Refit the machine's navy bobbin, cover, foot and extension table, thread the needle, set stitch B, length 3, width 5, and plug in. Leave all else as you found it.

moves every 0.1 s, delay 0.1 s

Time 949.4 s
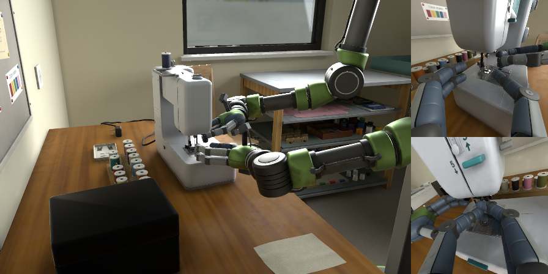C520 R499583471432517429433524570000t500499643i512502646m488503645e607551508 L500586453422505562562509578046t500532646i512469647m488469647e612549399

hold
R501499500
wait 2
R502500501501500501500
R503500501
R505500501502500502500
R505500501502499502500
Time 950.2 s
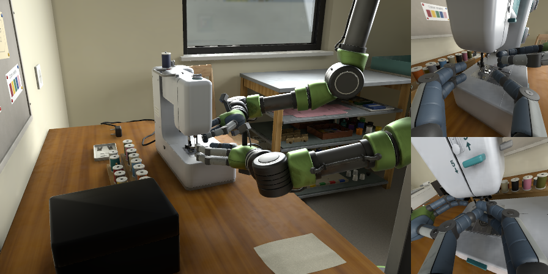C520 R499583471431517429433523570000t500499643i512502646m488503645e607551508 L500586453422505562562509578046t500532646i512469647m488469647e612549399

hold
hold
hold
hold
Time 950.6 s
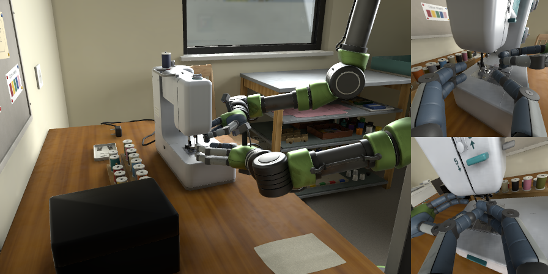C520 R500583472432517429432521570000t500499643i512502646m488503645e607551508 L500586453422505562562509578046t500532646i512469647m488469647e612549399

hold
hold
R501499500
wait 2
R502500501501500501500
R503500501502500502500
R505501501503500502500
R505501501503500502500
hold
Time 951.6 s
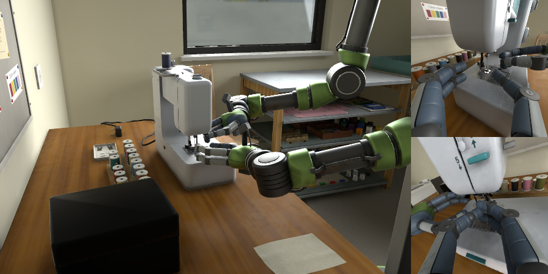C520 R501583472432517429432519571000t500499643i512502646m488503645e608551508 L500586453422505562562509578046t500532646i512469647m488469647e612549399

hold
hold
R501499500
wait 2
Rt500512493i500488494m500489495
Rt500506497i500494497m500495498
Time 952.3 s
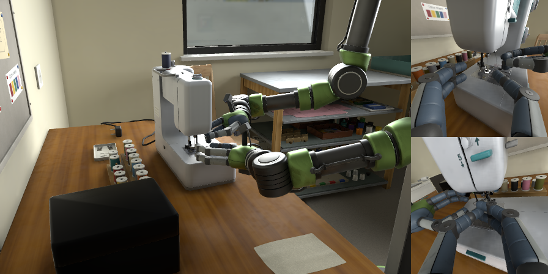C520 R502584472431518430432517571000t500499643i512503646m488503645e609551508 L500586453422505562562509578046t500532646i512469647m488469647e612549399

Rt500500499i500499499m500499500
Rt500497501i500501500m500502500
hold
Rm500501500
R501499501500500501500
R502501508502498506500t500498500i500502500m500501500
R503502515504497511500t500494501i500505501m500504501
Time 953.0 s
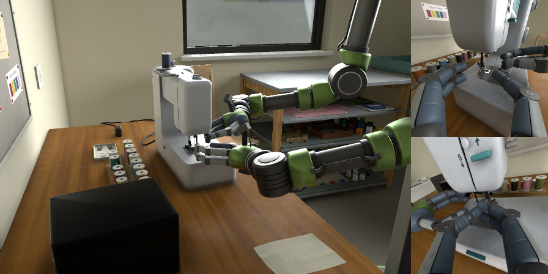C520 R502584472431518429431517571000t500496644i512504646m488505646e609551508 L500586453422505562562509578046t500532646i512469647m488469647e612549399

R501503518504496512500t500491501i500508501m500507501
R498503516503497510500i500507501
R494503513502498507500t500495501i500505500
R493503511501498506500t500497501i500503500m500503500
